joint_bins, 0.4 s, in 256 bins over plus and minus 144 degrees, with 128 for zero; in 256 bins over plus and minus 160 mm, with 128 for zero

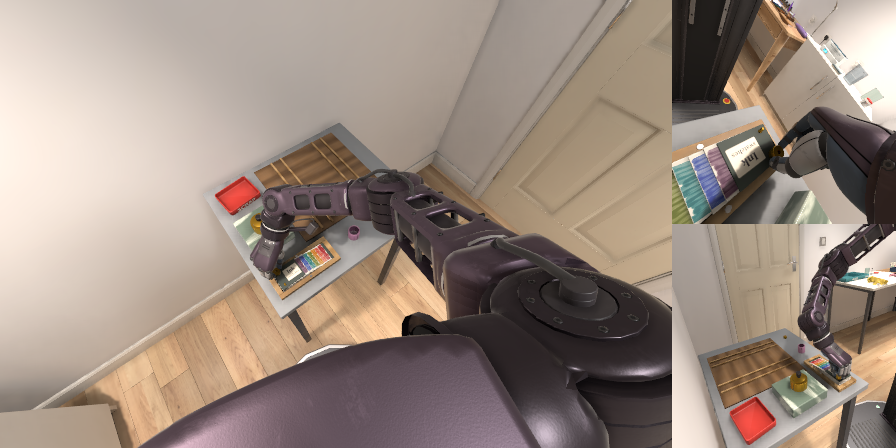R joints 52 14 -90 60 102 -63 -97, 401 22 827, 0 0 -100, -65 76 0, 6, tips 13 27 105, 13 54 106, 6 37 61, -9 34 55, -18 33 49. Torso joints 804. Base. Head -22 61. Camera 113 -26 1507, 46 -18 -87, -37 -93 0

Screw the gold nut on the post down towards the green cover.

126 135 128 141 119 144 155 0 129 129 128 128 127 128 128 128 126 128 128 127 129 128 127 128 128 128 128 128 128
